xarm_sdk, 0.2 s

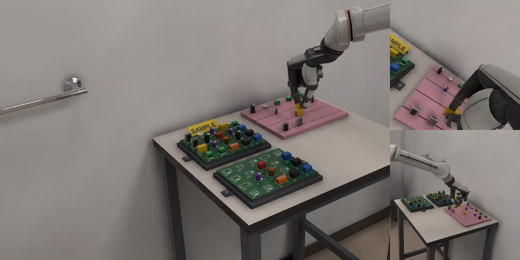R 791 -50 86, 6 1 -100, 100 1 6, 0, tips 22 54 176, 24 81 178, 9 64 89, -14 60 80, -31 59 73. Base. Camera -234 803 654, 81 -39 -44, -47 -88 -8
arm.set_servo_cartesian([791.3, -49.7, 85.6, 176.8, -0.5, 90.6])
arm.set_gripper_position(0)
arm.move_thumb(21.9, 53.8, 176.2)
arm.move_index(23.7, 81.3, 177.8)
arm.move_middle(9.3, 64.3, 89.3)
arm.move_ring(-14.5, 60.3, 79.9)
arm.move_little(-31.0, 59.3, 72.6)
base.move(0.0, 0.0, 0.0)

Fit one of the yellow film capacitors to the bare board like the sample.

arm.set_servo_cartesian([760.4, 4.7, 85.6, 177.3, -0.7, 90.1])
arm.move_thumb(23.6, 70.1, 170.5)
arm.move_index(25.7, 66.0, 172.5)
arm.move_middle(9.3, 64.3, 89.1)
arm.move_ring(-14.7, 60.0, 80.3)
arm.move_little(-30.2, 58.7, 73.1)
base.move(0.0, -0.1, 0.0)
